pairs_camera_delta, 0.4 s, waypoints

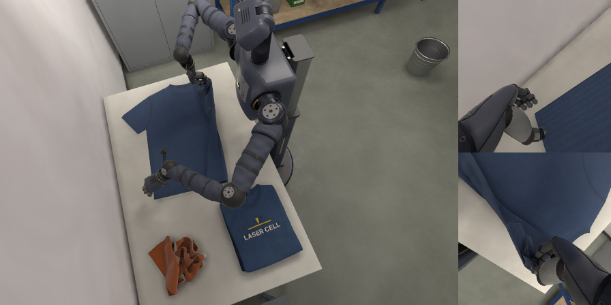R -117 -388 1453, 80 0 61, -51 53 68, 0, tips 14 49 120, 19 60 125, 3 58 124, -12 53 122, -28 56 109. L -343 160 1312, 4 43 90, 97 -22 7, 50, tips 15 -14 124, 21 -79 125, 4 -80 125, -12 -80 122, -27 -82 109. Base. Camera 2113, -4 -43 -90

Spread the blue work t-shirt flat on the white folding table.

R: position x=+9 y=-3 z=+1 rotation rx=+0.1 ry=+0.2 rz=-0.1 grip=+1 thumb thumb_x=+6 thumb_y=+22 thumb_z=-12 index index_x=+1 index_y=-22 index_z=-9 middle middle_x=+1 middle_y=-7 middle_z=-4 little little_x=+0 little_y=+1 little_z=+0 | L: position x=+0 y=+0 z=+0 rotation rx=-0.1 ry=+0.1 rz=+0.2 grip=+1 thumb thumb_x=+0 thumb_y=+0 thumb_z=+0 index index_x=+0 index_y=+0 index_z=+0 middle middle_x=+0 middle_y=-1 middle_z=+0 ring ring_x=+0 ring_y=-1 ring_z=+0 little little_x=+0 little_y=-1 little_z=+0 | base forward=+0 left=+0 turn_left=+0.0
